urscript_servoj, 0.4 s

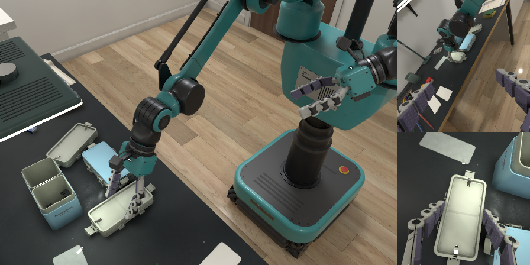R joints -9 76 121 -4 59 8, 879 -61 38, 52 3 -85, 4 -100 -1, 77. L joints 18 8 155 55 60 86, 484 134 269, 69 -52 -50, -71 -61 -35, 116. Torso joints 147. Camera 1042 426 757, -47 -53 -70, -75 66 0
servoj([-0.1538, 1.3292, 2.1189, -0.0635, 1.0246, 0.1373]) # right
rq_move(85) # right
servoj([0.3091, 0.1411, 2.7062, 0.9586, 1.0407, 1.4971]) # left
rq_move(0) # left
set_torso([0.147])

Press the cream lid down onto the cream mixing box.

servoj([-0.1519, 1.3388, 2.1272, -0.0562, 1.0228, 0.1278]) # right
rq_move(109) # right
servoj([0.3092, 0.1423, 2.7064, 0.9581, 1.0408, 1.4976]) # left
